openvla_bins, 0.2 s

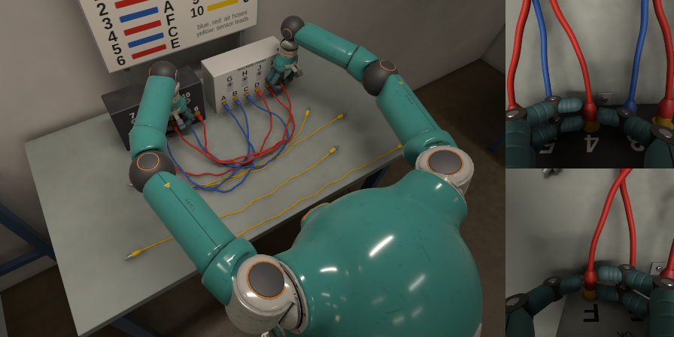R 100 -298 1181, -8 51 85, -82 45 -35, 15, tips 0 -17 129, 12 17 130, -12 13 129. L -248 -129 1052, -8 48 88, -90 35 -27, 14, tips 0 16 129, 12 -16 131, -12 -14 129. Base. Camera 850, 3 -56 -83

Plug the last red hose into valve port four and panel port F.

133 125 114 128 128 128 46 128 128 128 128 128 128 128 130 128 132 125 113 128 128 128 52 128 131 128 128 128 128 128 125 128 128 128 128
